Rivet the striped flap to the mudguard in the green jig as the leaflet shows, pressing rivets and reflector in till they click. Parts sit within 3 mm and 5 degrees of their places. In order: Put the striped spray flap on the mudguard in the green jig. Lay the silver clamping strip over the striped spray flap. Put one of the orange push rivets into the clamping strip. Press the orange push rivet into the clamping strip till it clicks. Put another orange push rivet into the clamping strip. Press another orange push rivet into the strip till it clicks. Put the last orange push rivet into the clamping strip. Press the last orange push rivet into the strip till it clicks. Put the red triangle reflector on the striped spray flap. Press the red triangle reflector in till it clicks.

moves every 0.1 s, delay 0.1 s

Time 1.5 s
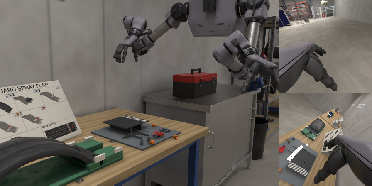C509 R485509589500600500436500423096t515488623i526605624m505606625r484606622l460602603e499491683 L602528455479588457413504550096t515512623i526395624m505394625r484394622l460398603e628519553

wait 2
Lr501511501l500502501
Lr504542494l505524507
Lr505562467l511553495
Lr503549448l512559467
Lr501520459l507536454
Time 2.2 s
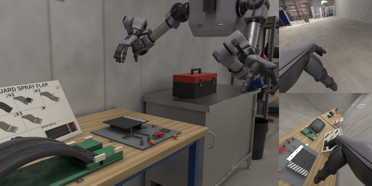C509 R485509589500600500436500424096t515488623i526605624m505606625r484606622l460602603e499491683 L602528455479588457413504550096t515512623i526395624m505394625r489458589l472454596e628519553

Lr500503481l501509467
Lr500501493l499498486
Lr500500495l500499494
L500500500501502499500t500496501i500503501m500504500
L500499500502504498500t500493501i499507501m500507500
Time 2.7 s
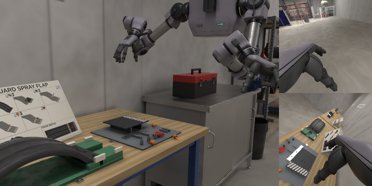C509 R485509589500600500436500424096t515488623i526605624m505606625r484606622l460602603e499491683 L602528455479588458414504551096t515511623i526395625m505395625r489460567l473462560e629519553

L501499500504508496500t500491501i499510501m500510500
L502499500506513494500t500490500i499510500m500510500
L502501501508516493500t500490500i499509500m500511500
L503501503509516492500t500490500i499509500m500511500
L503503504509516492500t500490500i499510500m500511500
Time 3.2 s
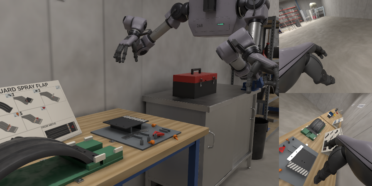C509 R485509589500600500436500424096t515488623i526605624m505606625r484606622l460602603e499491683 L603529456481594472427505569069t515495624i524412626m505412625r489460566l473463560e632519551

L505503505508517492500t500489500i499510500m500510500
L505505506508517493500t500489500i499510500m500510500
L506506508509516493500t500489500i499510500m500511500
L507507509509516493500t500490500i499511500m500511500
L508508510508516492500t500491500i499506500m500505500
